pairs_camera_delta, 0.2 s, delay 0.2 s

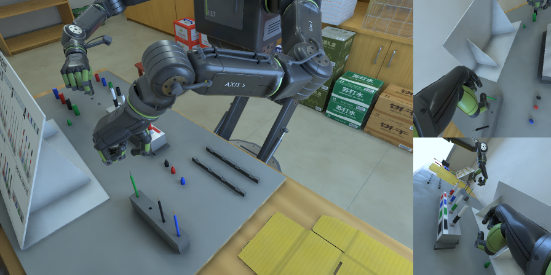R -345 -121 814, 20 96 19, 26 13 -96, 9, tips 18 30 106, 18 65 107, 6 43 74, -10 40 66, -22 39 60. L -156 40 538, 2 74 67, 100 -3 0, 7, tips 18 -31 106, 18 -63 107, 7 -44 74, -10 -40 66, -21 -39 59. Base. Camera 1361, -3 -75 -66

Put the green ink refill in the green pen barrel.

R: position x=+0 y=+0 z=+0 rotation rx=-0.1 ry=+0.1 rz=+0.0 grip=+1 thumb thumb_x=+0 thumb_y=+0 thumb_z=+0 index index_x=+0 index_y=+0 index_z=+0 ring ring_x=+0 ring_y=+0 ring_z=-1 little little_x=+1 little_y=+0 little_z=+0 | L: position x=+1 y=+25 z=+0 rotation rx=-0.9 ry=+0.4 rz=-0.5 grip=+1 thumb thumb_x=-1 thumb_y=+0 thumb_z=+0 index index_x=+0 index_y=+0 index_z=+0 middle middle_x=+0 middle_y=+0 middle_z=+0 ring ring_x=+0 ring_y=+0 ring_z=+0 little little_x=+1 little_y=+0 little_z=-1 | base forward=+0 left=+0 turn_left=+0.0
